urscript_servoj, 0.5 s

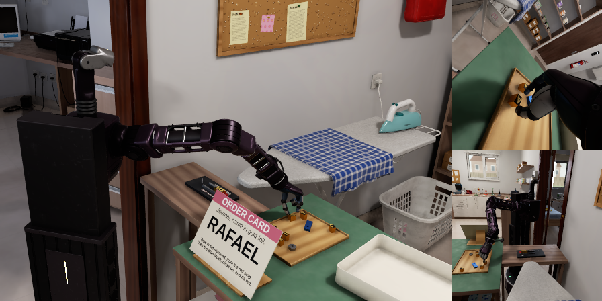R joints 31 111 -77 92 54 -32 69, 236 -668 894, -20 -16 -97, 62 -79 0, 16, tips 13 19 104, 13 60 105, 5 36 62, -8 34 55, -18 33 50. Torso joints 649. Base. Camera -1348 -766 1805, 89 20 -40, 23 -97 3
servoj([0.5438, 1.9422, -1.3356, 1.6108, 0.9389, -0.5640, 1.1999])
rq_move(203)
set_thumb([0.013, 0.019, 0.104])
set_index([0.013, 0.060, 0.105])
set_middle([0.005, 0.036, 0.062])
set_ring([-0.008, 0.034, 0.055])
set_little([-0.018, 0.033, 0.050])
set_torso([0.649])
set_base([0.000, 0.000, 0.0000])

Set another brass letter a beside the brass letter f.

servoj([0.5492, 1.9168, -1.3502, 1.5988, 0.9057, -0.5673, 1.2344])
set_base([0.000, 0.000, 0.0002])
